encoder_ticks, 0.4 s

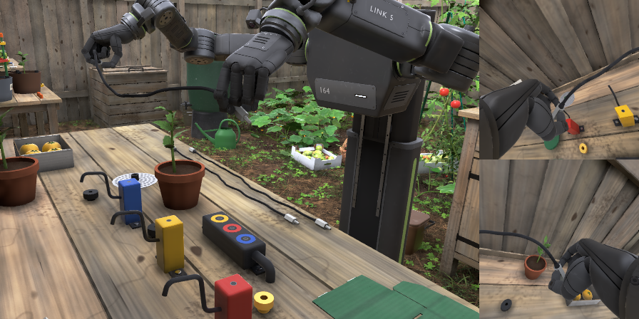R joints 87 47 -66 87 44 -77 76, 683 -285 287, 38 16 -91, 79 -57 23, 2, tips 16 28 91, 15 49 91, 5 38 52, -8 36 47, -18 35 43. L joints 92 34 -71 63 59 -72 41, 721 247 271, 13 -9 -99, -97 -20 -11, 2, tips 14 -28 90, 16 -49 91, 5 -37 52, -9 -36 47, -18 -35 43. Torso joints 682. Base. Camera 1083 667 391, -63 -71 -31, -75 66 2
3035,2581,1294,3038,2546,1172,2917,2,16,28,91,15,49,91,5,38,52,-8,36,47,-18,35,43,3099,2434,1245,2763,2720,1233,2519,2,14,-28,90,16,-49,91,5,-37,52,-9,-36,47,-18,-35,43,682,0,0,2048

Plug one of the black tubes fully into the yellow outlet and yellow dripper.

3156,2607,1164,3206,2658,1124,3127,0,17,44,81,18,35,82,5,37,53,-8,36,47,-18,34,43,3062,2347,1249,2628,2713,1269,2594,0,15,-38,87,16,-41,87,5,-37,53,-9,-36,47,-18,-35,43,682,0,0,2048
